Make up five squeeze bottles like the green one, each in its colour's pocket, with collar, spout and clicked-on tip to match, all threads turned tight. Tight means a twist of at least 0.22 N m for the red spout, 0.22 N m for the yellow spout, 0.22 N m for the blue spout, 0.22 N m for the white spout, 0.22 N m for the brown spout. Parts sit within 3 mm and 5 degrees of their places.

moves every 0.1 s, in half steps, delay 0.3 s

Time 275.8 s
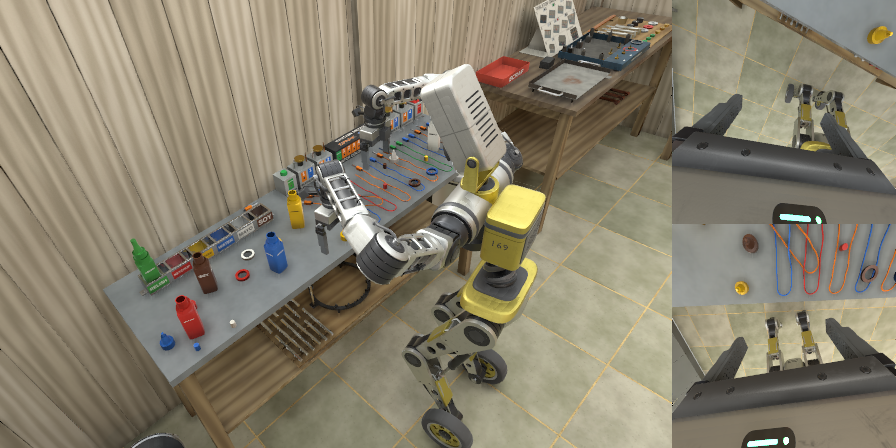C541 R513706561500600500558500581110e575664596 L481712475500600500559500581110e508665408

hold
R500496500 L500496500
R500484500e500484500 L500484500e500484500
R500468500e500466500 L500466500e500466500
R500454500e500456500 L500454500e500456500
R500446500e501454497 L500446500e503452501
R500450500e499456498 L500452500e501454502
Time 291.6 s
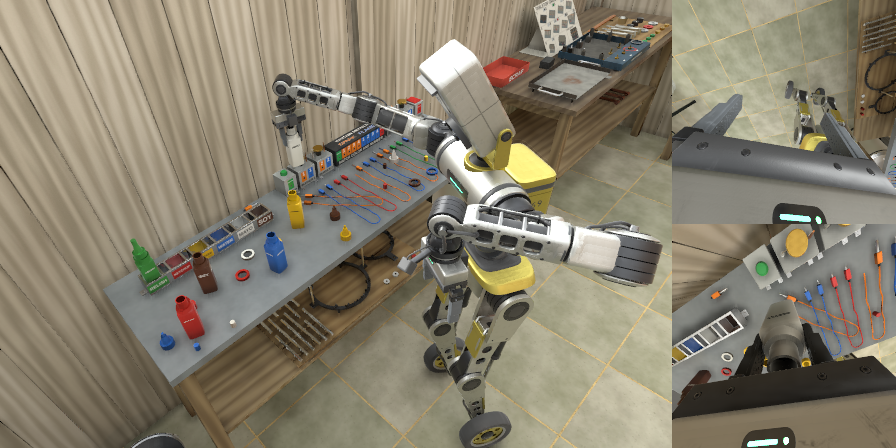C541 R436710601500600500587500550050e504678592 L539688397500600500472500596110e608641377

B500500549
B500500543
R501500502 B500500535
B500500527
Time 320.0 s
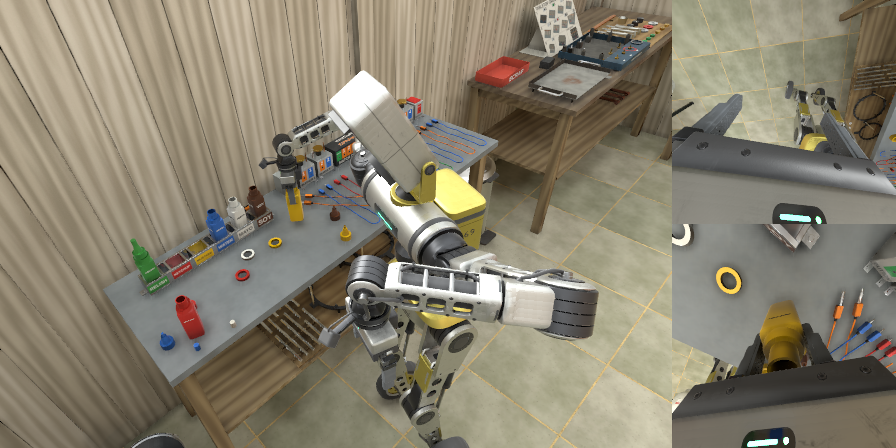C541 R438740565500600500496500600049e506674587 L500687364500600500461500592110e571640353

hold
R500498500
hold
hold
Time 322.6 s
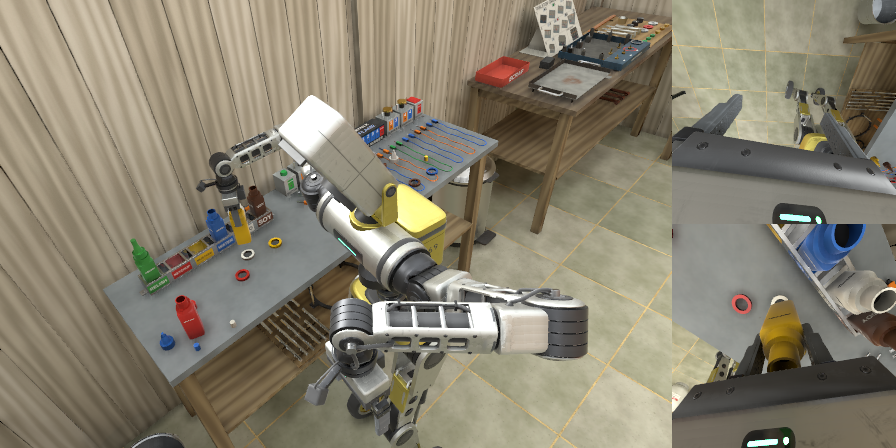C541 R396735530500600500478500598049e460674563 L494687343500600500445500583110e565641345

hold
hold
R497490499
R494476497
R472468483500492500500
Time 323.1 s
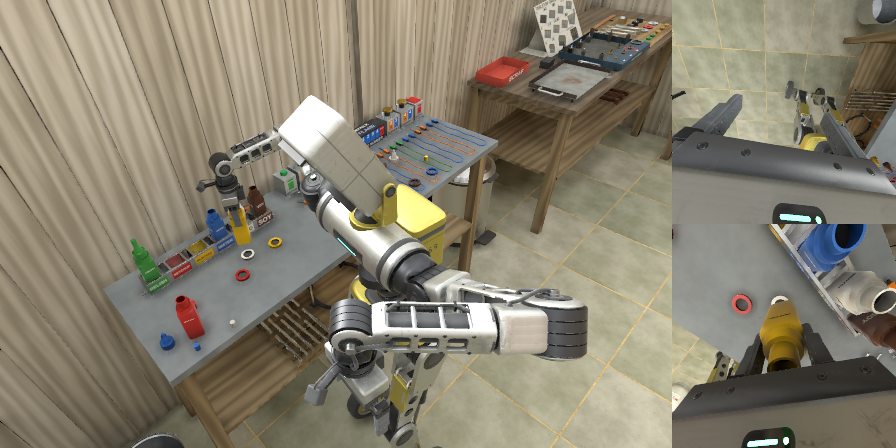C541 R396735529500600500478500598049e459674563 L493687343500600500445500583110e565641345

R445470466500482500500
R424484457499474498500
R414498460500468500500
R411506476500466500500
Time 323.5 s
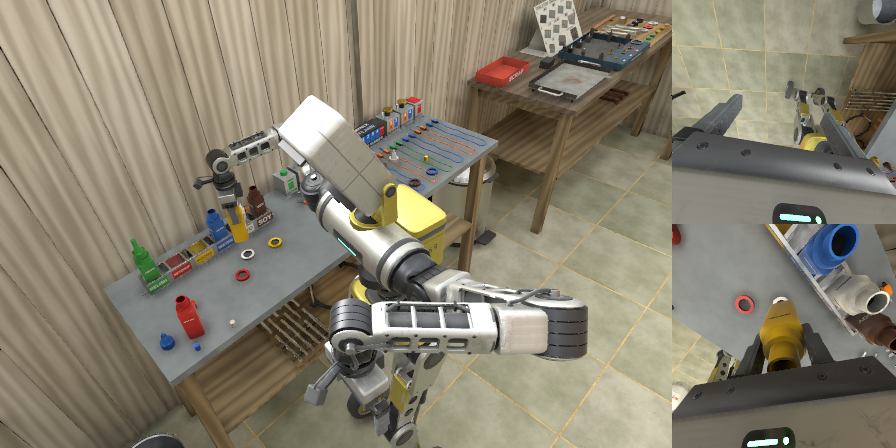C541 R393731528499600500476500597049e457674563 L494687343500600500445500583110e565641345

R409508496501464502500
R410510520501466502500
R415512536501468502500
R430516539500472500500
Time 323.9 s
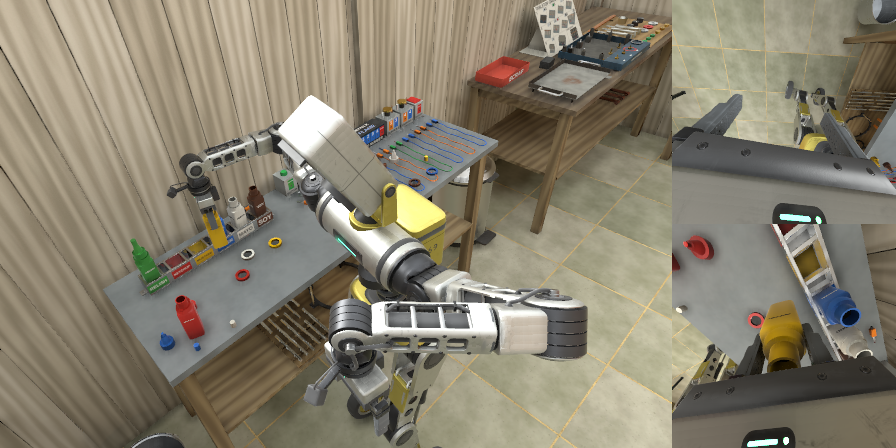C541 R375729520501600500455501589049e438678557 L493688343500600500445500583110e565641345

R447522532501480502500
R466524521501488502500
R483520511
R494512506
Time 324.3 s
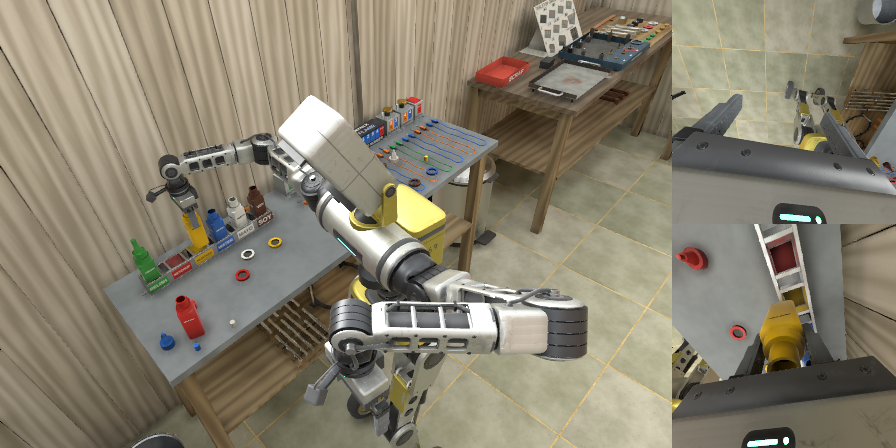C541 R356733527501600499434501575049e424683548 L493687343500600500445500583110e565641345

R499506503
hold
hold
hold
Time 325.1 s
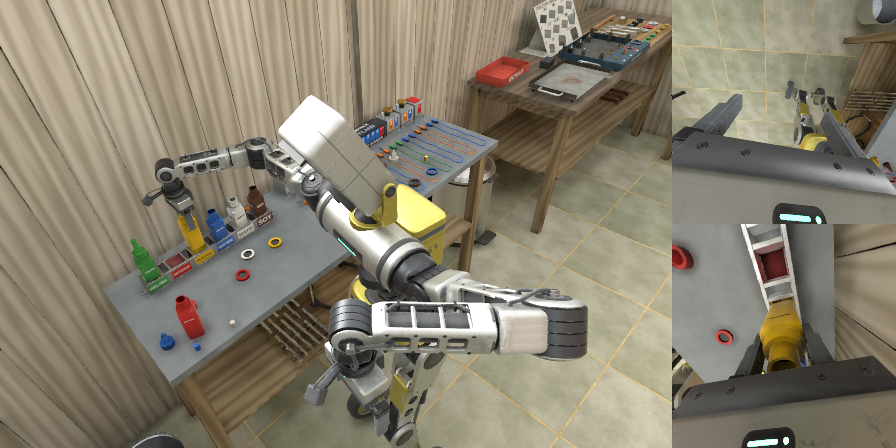C541 R353737529500600500431500573049e423683547 L493687343500600500445500583110e565641345

R500544500501500502500
R500538500
R500528500
R500520500
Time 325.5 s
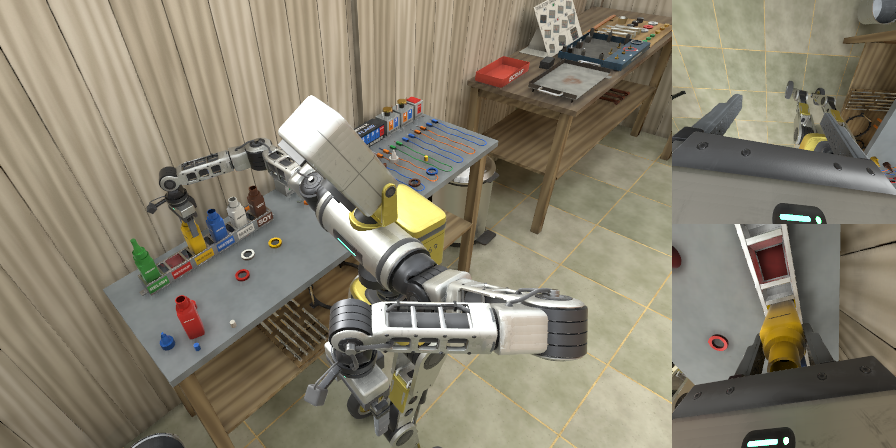C541 R353746529500600500431500573049e423684547 L493687343500600500445500583110e565641345

hold
hold
hold
R500500500500500500513
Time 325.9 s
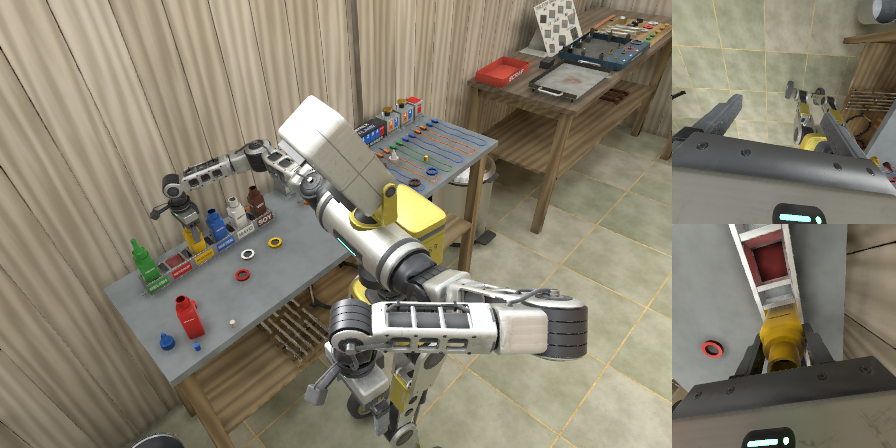C541 R353751529500600500431500573049e423685546 L493687343500600500445500583110e565641345

hold
hold
hold
hold
hold
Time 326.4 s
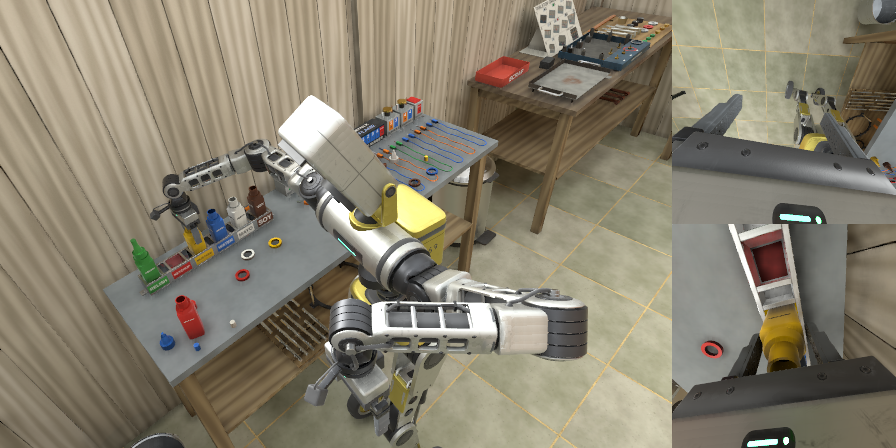C541 R353751529500600500431500573062e423685546 L493687343500600500445500583110e565641345

hold
hold
R500482500
R500460500
R500430500
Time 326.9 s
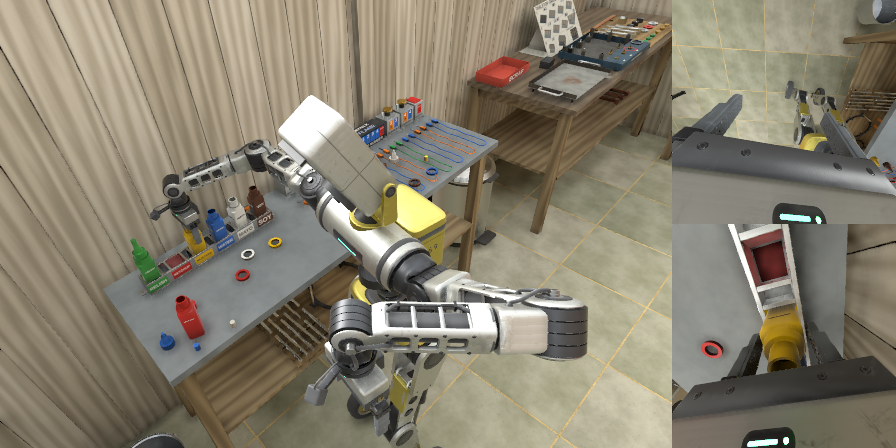C541 R353751529500600500431500573062e423685546 L493687343500600500445500583110e565641345

R501408497500500500506
R504398486500504500500
R506404469500506500500
R512434439500508500500
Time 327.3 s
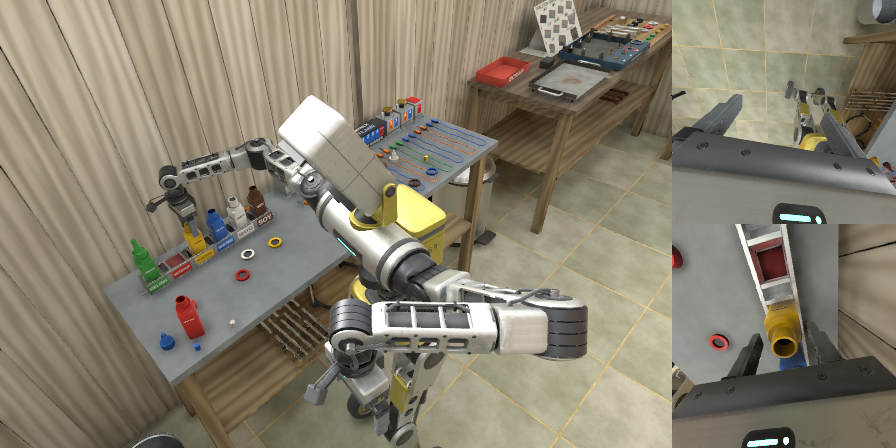C541 R353740529500600500431500573062e423684547 L493687343500600500445500583110e565641345

R517468411500510500500
R520492395500512500500
R523504392499514498500e474502478
R523510392499514498500e470502471
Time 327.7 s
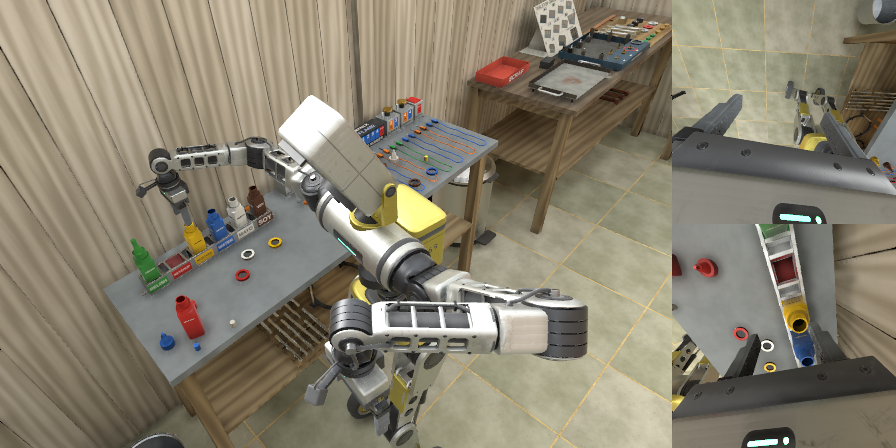C541 R356723517499600500436499577068e421683545 L493687343500600500445500583110e565641345

R522510390500514500500e467504465
R523510392500514500500
R521508393500514500500
R521508393499512498500
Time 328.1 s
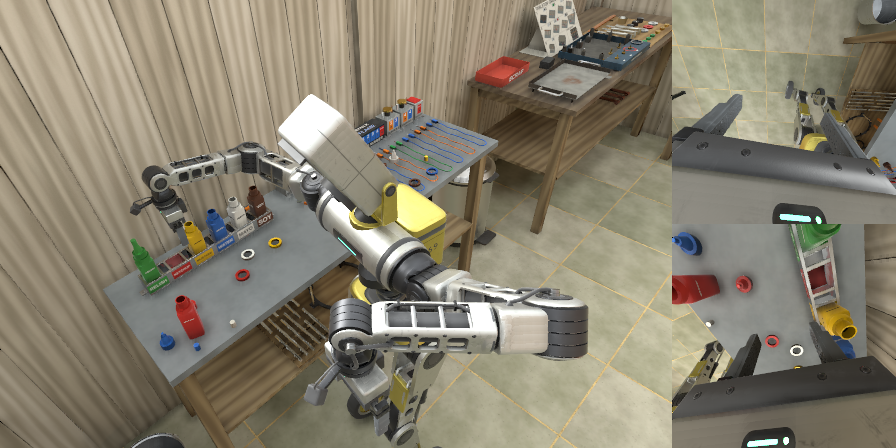C541 R360724493499600501444499583068e415684539 L493688343500600500445500583110e565641345

R523510392497512499500
R522510394498512501500
R520512400500512500500
R517518415500510500500
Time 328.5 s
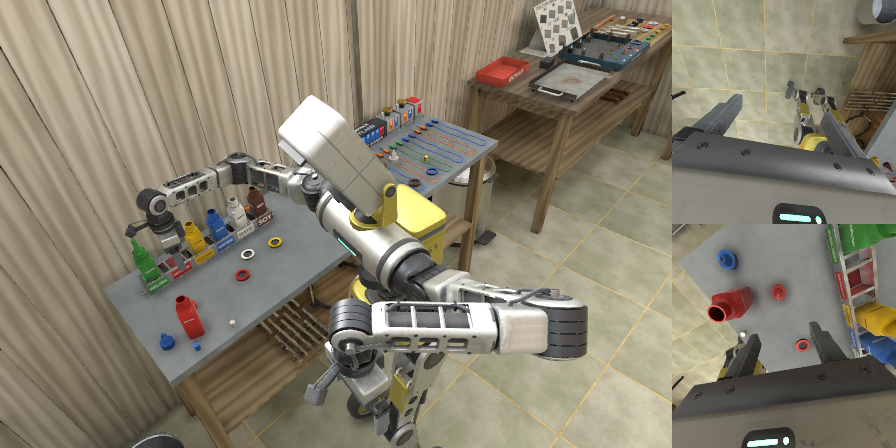C541 R364726473500600501451500587068e409685530 L493687343500600500445500583110e565641345

R514524433
R508526461498502501500
R503522485e497504490
R501512497e499498498
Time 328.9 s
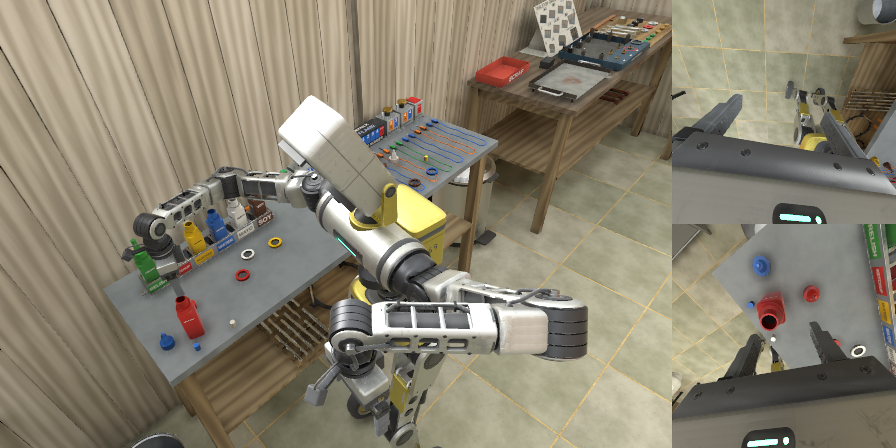C541 R369729453500600501458499591068e402688517 L493688343500600500445500583110e565641345

Re500498500
R500500500
hold
hold
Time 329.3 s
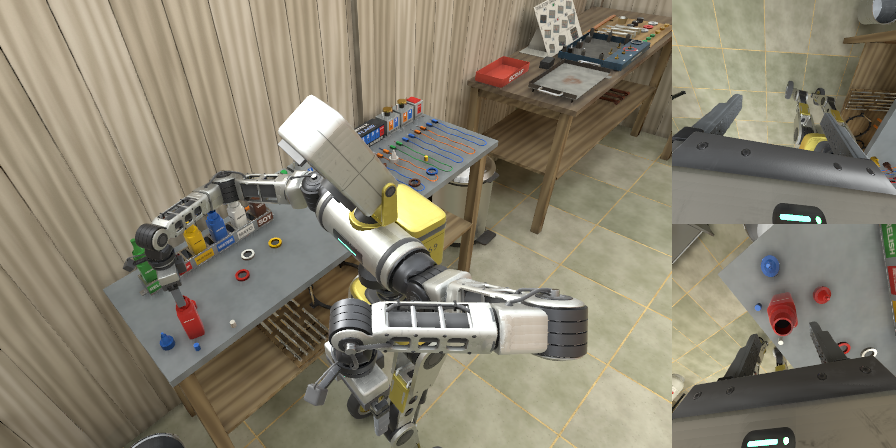C541 R369733449499600500459500591068e401689513 L493687343500600500445500583110e565640345

R497514499500506500500
R495532498502510499500
R496552497502508499500
R496562497500504500500
R499564498
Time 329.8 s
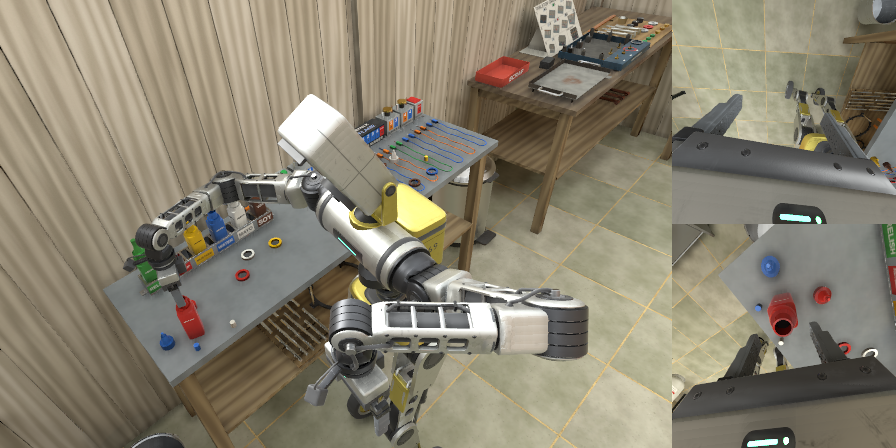C541 R369735449499600500461500592068e401691513 L494688343500600500445500583110e565640345

R500558500
R500542500
R500526500
R500512500
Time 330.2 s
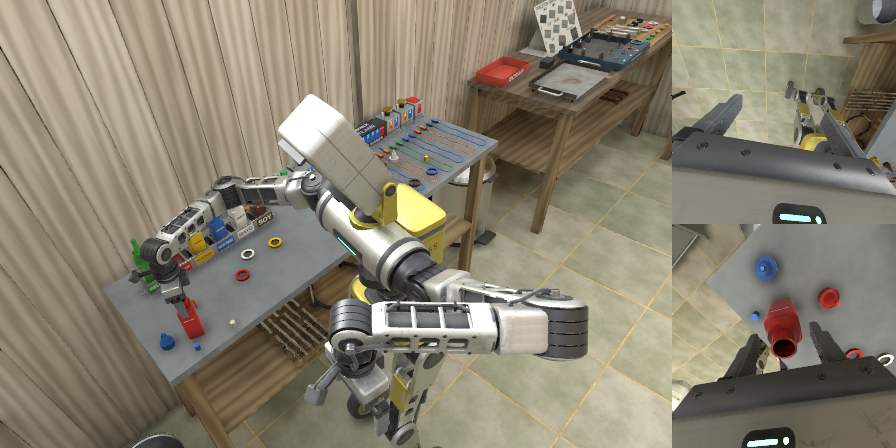C541 R368746449500600501464499593068e402694513 L493687343500600500445500583110e565640345

hold
hold
R500498500500500500477
hold
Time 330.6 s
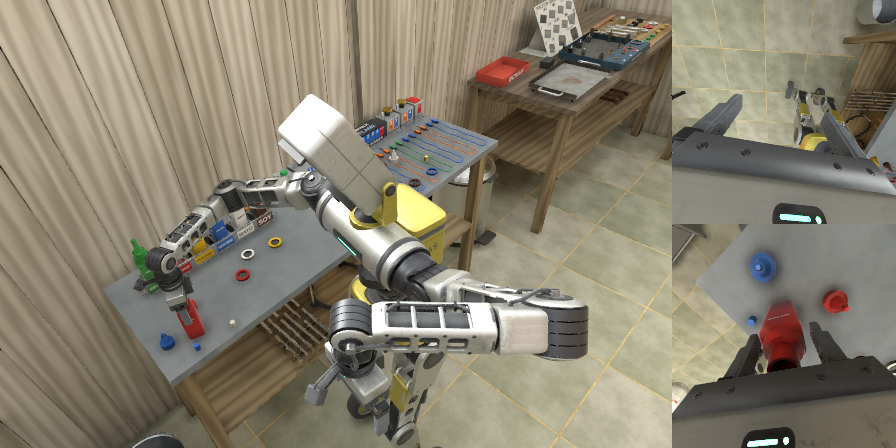C541 R368753449500600500464499593068e402697513 L493687343500600500445500583110e565640345

hold
R500500500
hold
R500500500500500500493
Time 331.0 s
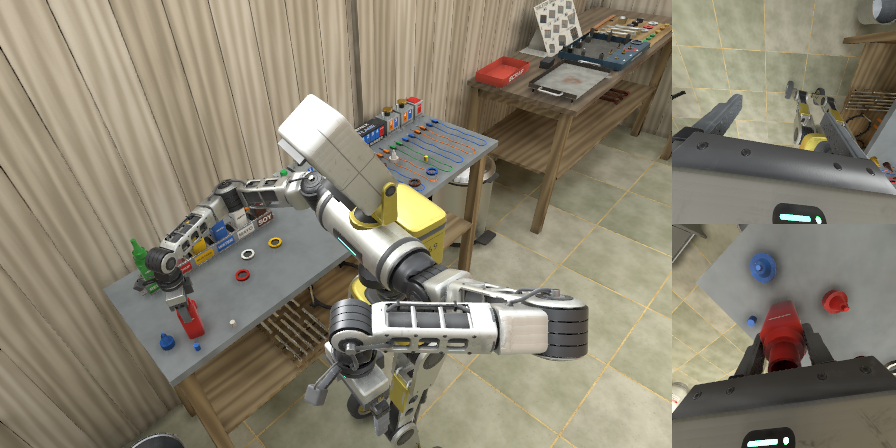C541 R368752449500600500464499593050e402697513 L493687343500600500445500583110e565640345

R500500500500500500504
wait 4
R500486500
R497468504
R494442517e498472513
R486426533e501464522
R474428553499494498500
R467440568499488498500
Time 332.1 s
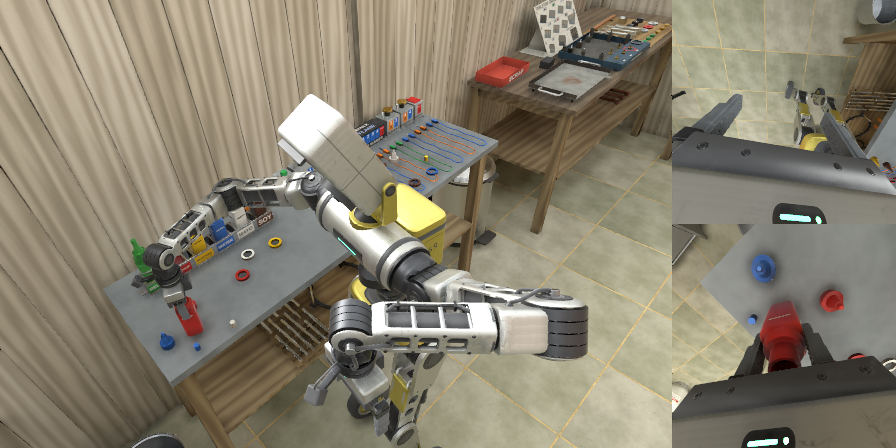C541 R368746450499600500464499593050e402694514 L493688343500600500445500583110e565640345

R462456580500486500500
R458466585500484500500
R458478589502482499500
R456486590501482502500
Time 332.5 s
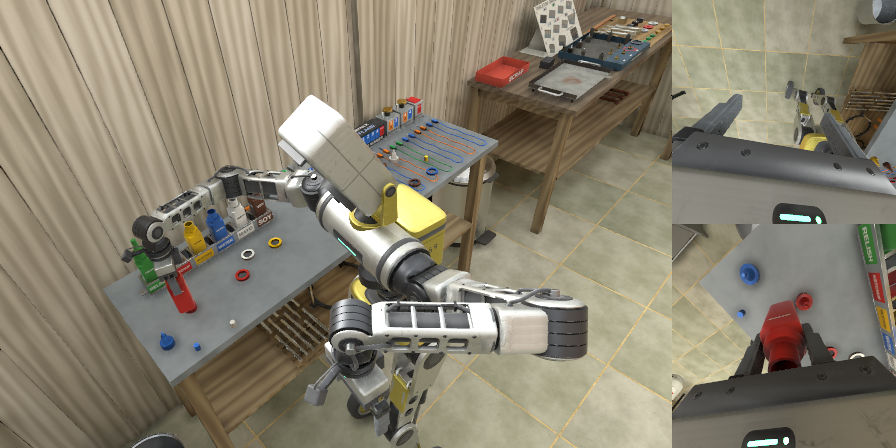C541 R362733462500600500458500591050e403689519 L493687343500600500445500583110e565640345

R456492590501482502500
R457494592500482500500
R457498592502482499500
R456502590500482500500
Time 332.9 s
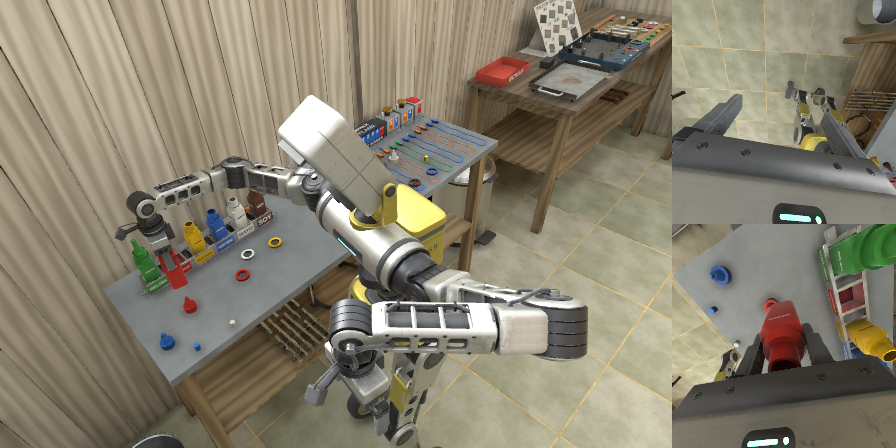C541 R353729481500600500447500585050e407687527 L493687343500600500445500583110e565640345

R457508588501484502500
R460514581501486502500
R469522565501490502500
R478530547501494502500
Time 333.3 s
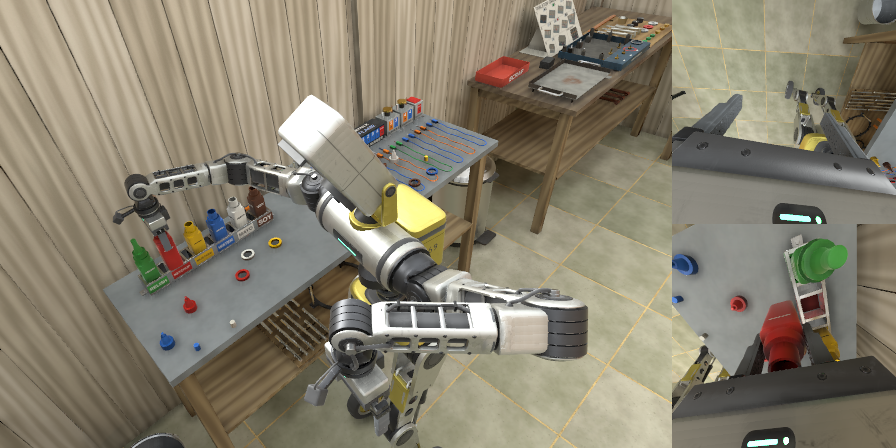C541 R343729503500600500435500576050e409686530 L493687343500600500445500583110e565640345

R487528526
R494520510
R498510501
hold
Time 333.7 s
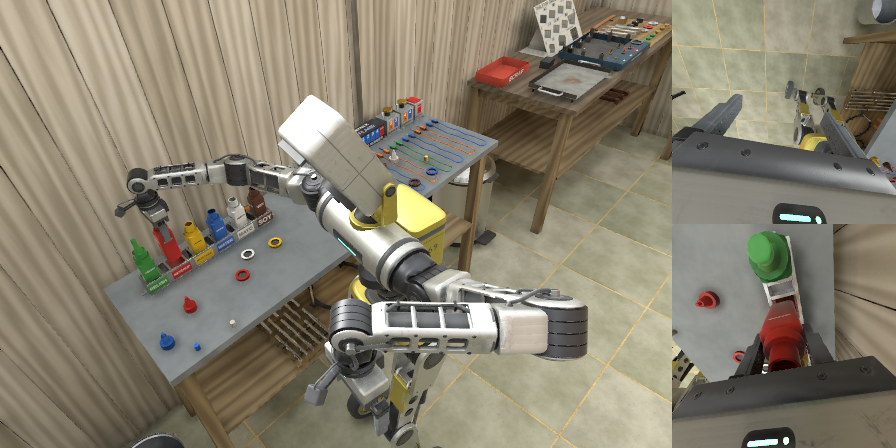C541 R338734514500600500432500573050e408686529 L493687343500600500445500583110e565641345

hold
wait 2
R501514497e498496501
R502530495499498498500
R501540497
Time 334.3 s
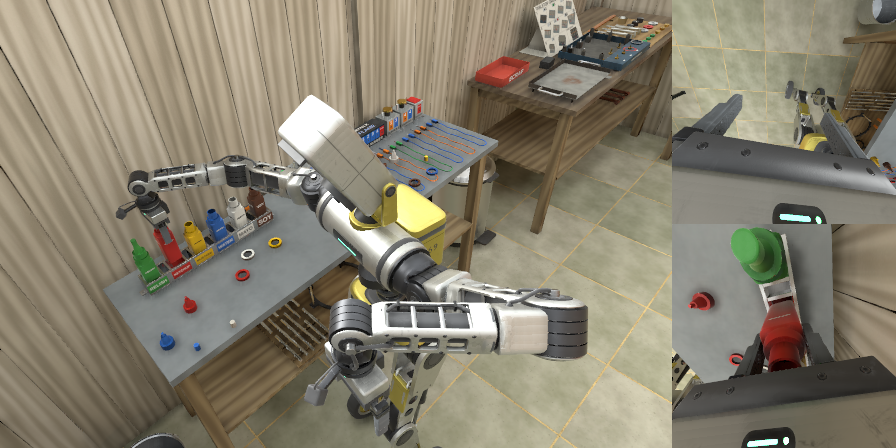C541 R337736514499600500432499573050e408687529 L493687343500600500445500583110e565640345

R500546500
R502546499
R502540499
R502530499
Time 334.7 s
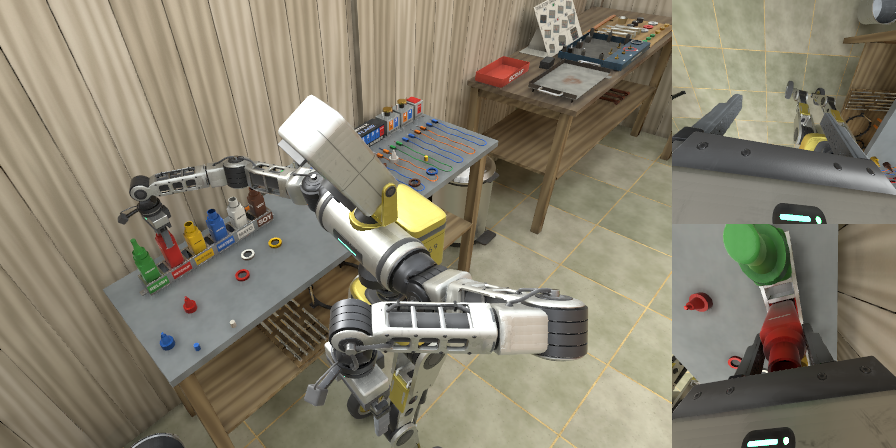C541 R337741514500600500431500572050e408688529 L493687343500600500445500583110e565640345

R501520497
hold
R502502499
hold
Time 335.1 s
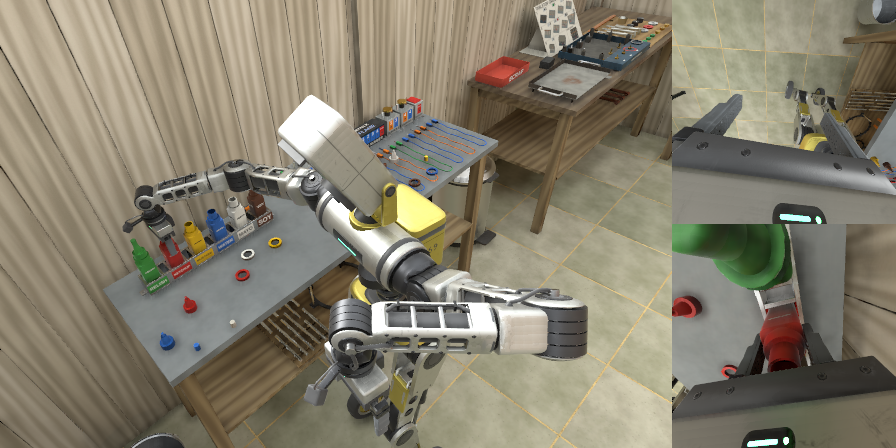C541 R337750514500600500431500573050e408691529 L493687343500600500445500583110e565640345

hold
R502500499499500498513
hold
hold
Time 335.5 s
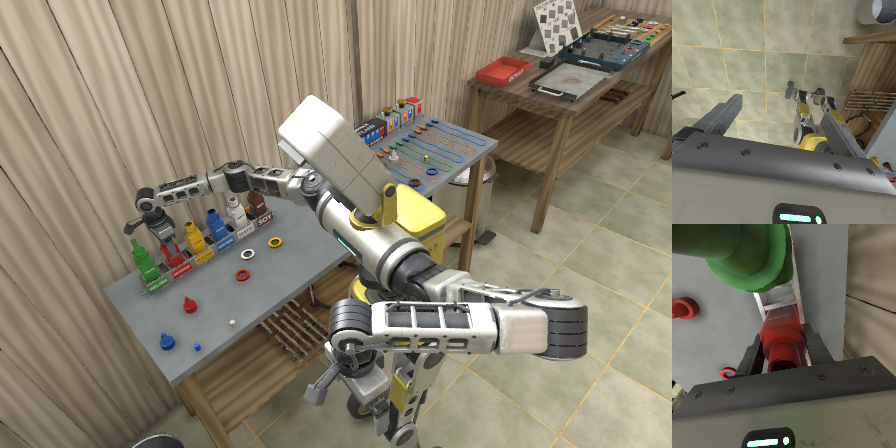C541 R337751514499600500431500573050e408691528 L493687343500600500445500583110e565640345

hold
hold
hold
R500482500
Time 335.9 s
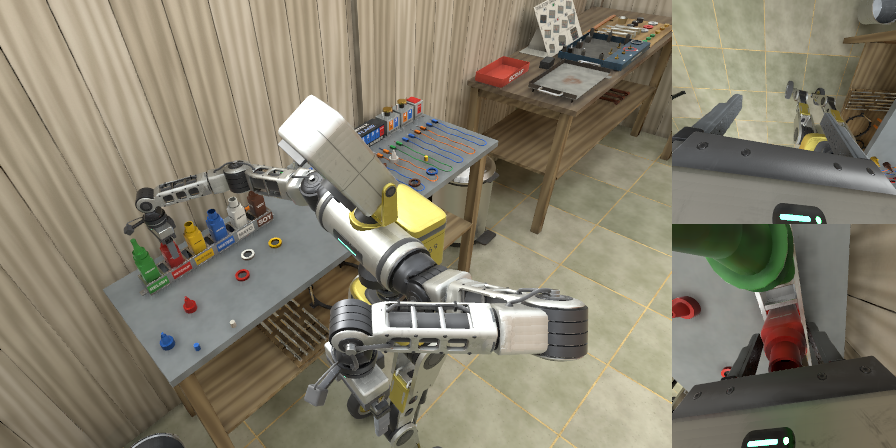C541 R338751513500600500431500573063e408691528 L493687343500600500445500583110e565640345

R500460500
R500430500
R502410499502502499500
R515402499502510499500
R533416493500520500500
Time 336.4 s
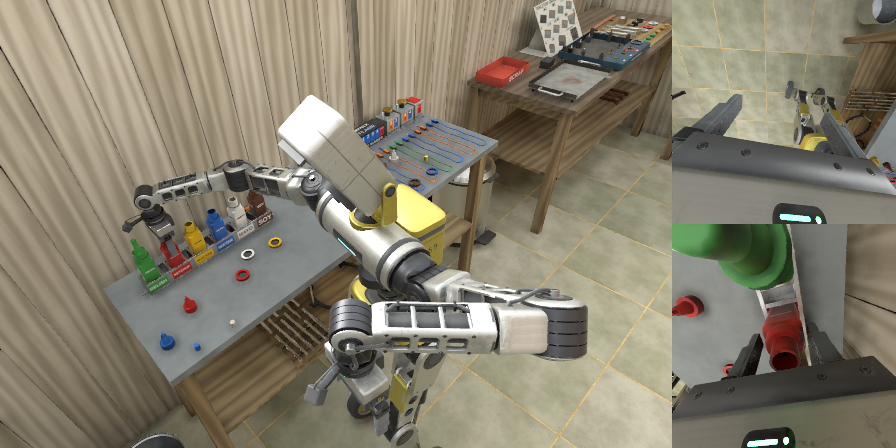C541 R338747513500600500431500572063e408690529 L493687343500600500445500583110e565640345

R561466491500530500500
R584520486500536500500
R594552485500540500500
R596560484499542498500
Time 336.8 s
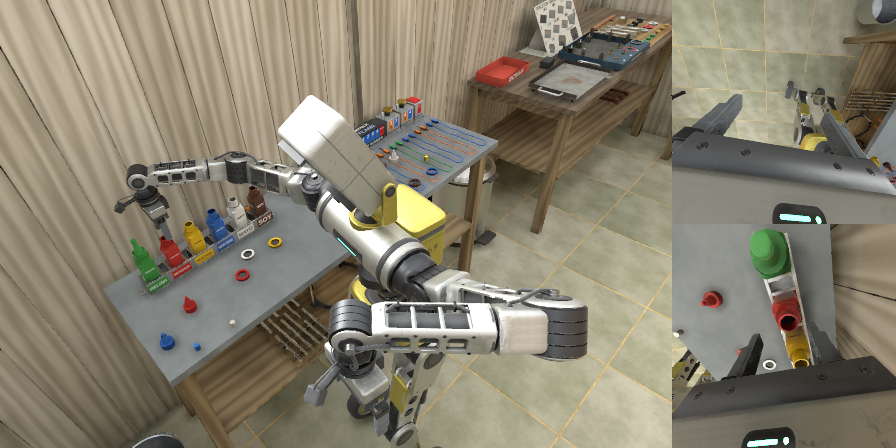C541 R341728513500600500437500577063e410685532 L493688343500600500445500583110e565640345

R594562485499544498500
R594562485499546498500
R594562485499544498500
R592562484497542499500e541484530
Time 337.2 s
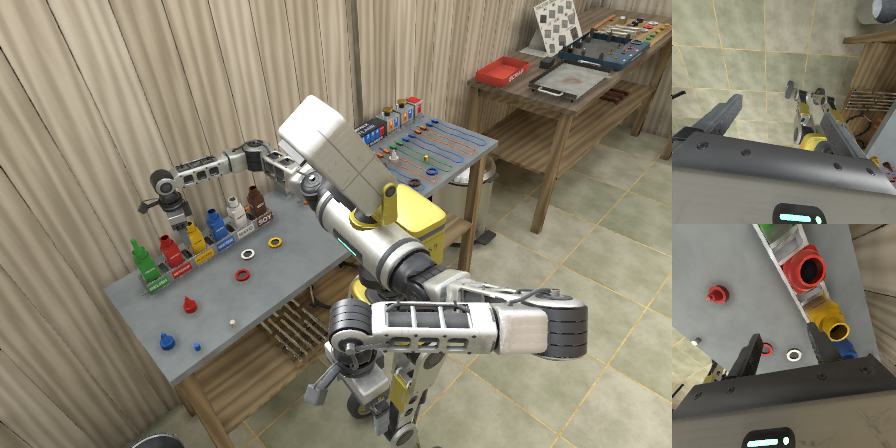C541 R360735510500600501461499592063e422684546 L493687343500600500445500583110e565640345

R590562485498540501500e535490522
R584558486500538500500
R568554487499530498500
R550552491499522498500
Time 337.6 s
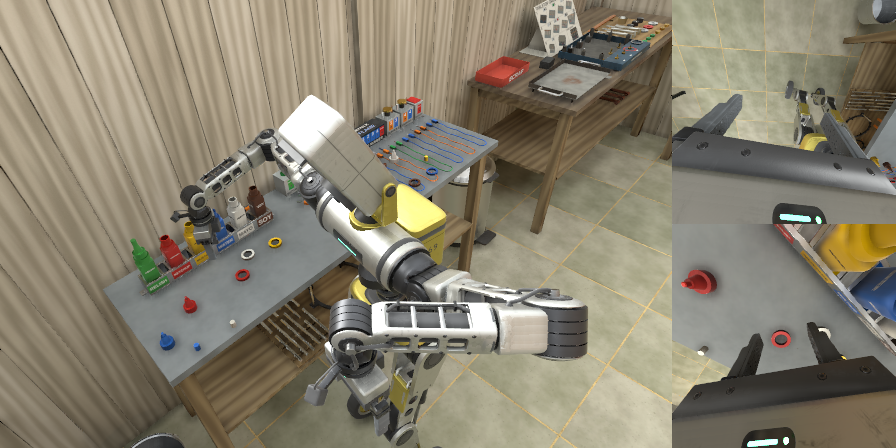C541 R380749506500600500493499600063e432679554 L493688343500600500445500583110e565641345

R528540496
R511526499500504500500
R504512500
hold
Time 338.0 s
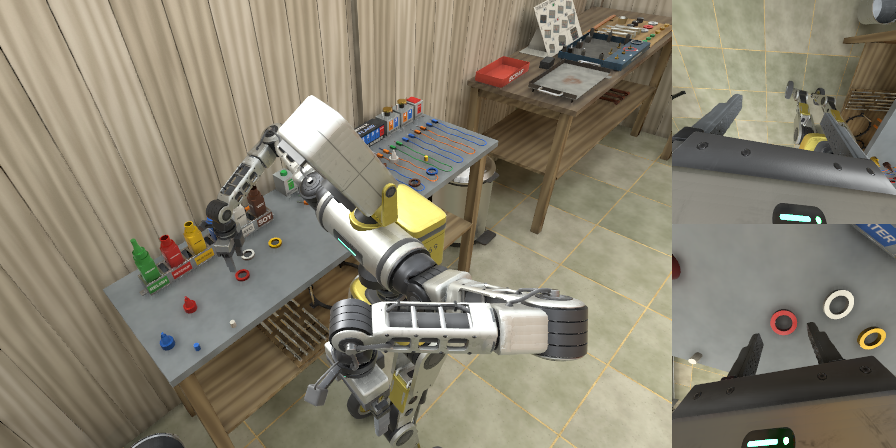C541 R395762504500600500517500599063e436678556 L493687343500600500445500583110e565641345

hold
hold
hold
hold
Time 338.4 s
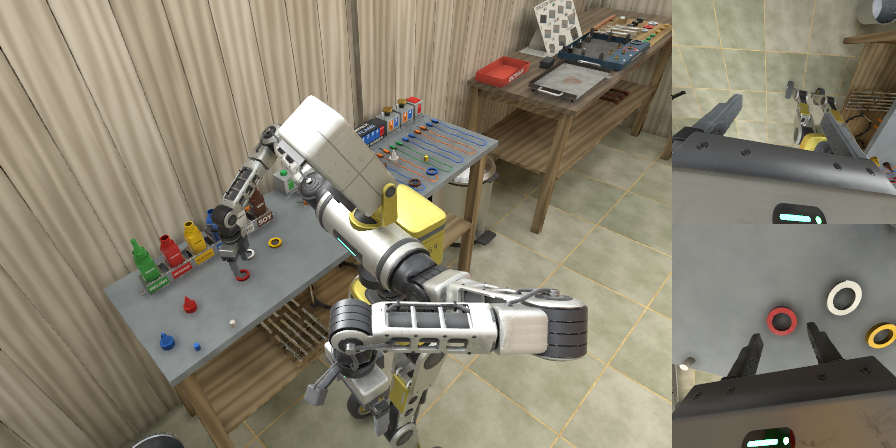C541 R396764504500600500517500598063e436678555 L493687343500600500445500583110e565641345

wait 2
R495512498
R492526498
R495538498
R497542499
R497534499
R499520498498500501500
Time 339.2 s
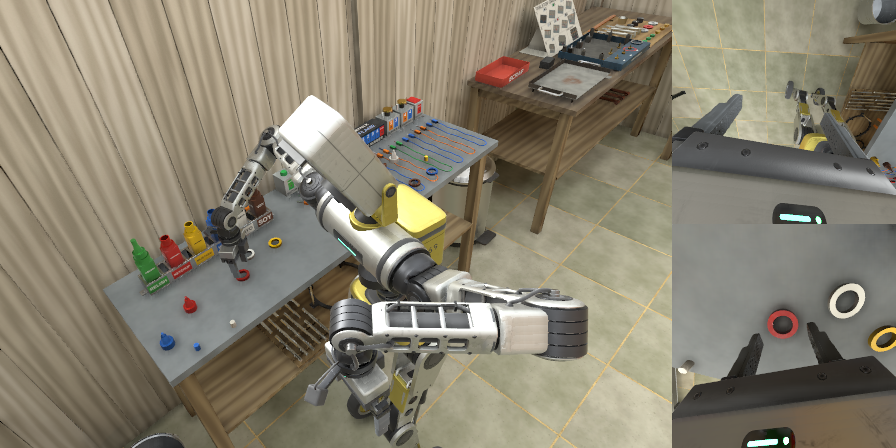C541 R395767503500600500517500598063e434679555 L493687343500600500445500583110e565641345

R500510500
hold
hold
R500500500500500500478
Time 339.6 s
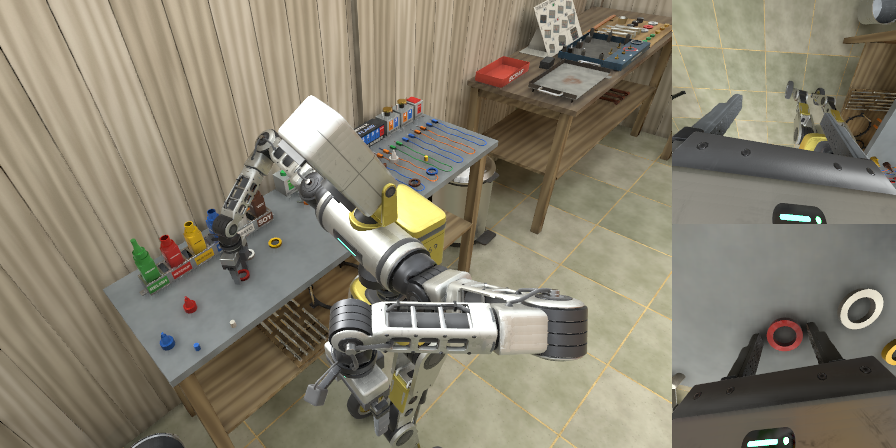C541 R395774503500600500517500598063e431681553 L493687343500600500445500583110e565641345

hold
hold
hold
R500498500500500500493
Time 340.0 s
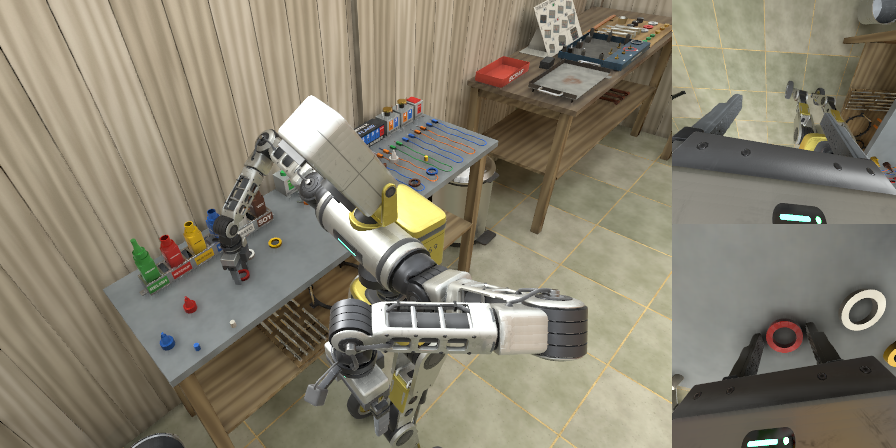C541 R395774503500600500517500598045e431681553 L493687343500600500445500583110e565641345

R500498500500500500504
R500500500
hold
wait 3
R500484500
